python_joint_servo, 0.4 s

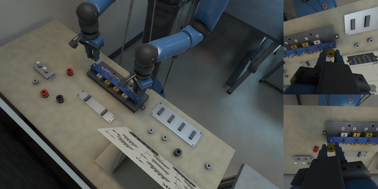R joints -10 -23 123 0 -101 -167, 290 -178 932, 0 0 -100, 5 100 0, 29. L joints -24 -7 110 0 -102 167, 362 89 926, 0 0 -100, 61 79 0, 29. Torso joints 817. Base. Camera 787 203 1588, -53 -12 -84, -41 90 13
right.servo_j([-0.174, -0.395, 2.153, 0.003, -1.761, -2.915])
right.gripper.move(0.029)
left.servo_j([-0.422, -0.125, 1.913, 0.000, -1.788, 2.912])
left.gripper.move(0.029)
torso.move(0.817)
base.move(0.000, 0.000, 0.000)

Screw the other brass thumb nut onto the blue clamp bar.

right.servo_j([-0.168, -0.395, 2.137, 0.004, -1.745, -2.921])
right.gripper.move(0.019)
left.gripper.move(0.019)
